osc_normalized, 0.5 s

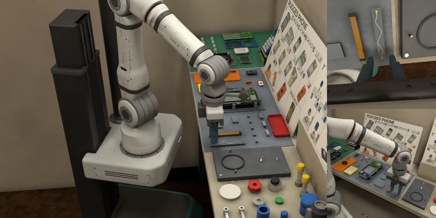R 358 -171 38, 0 0 -100, 28 -96 0, 31. Camera 584 -1363 930, -25 80 -55, 96 26 -6

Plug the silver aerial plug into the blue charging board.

[0.003, -0.001, -0.033, 0.000, 0.000, 0.000, 0.76]
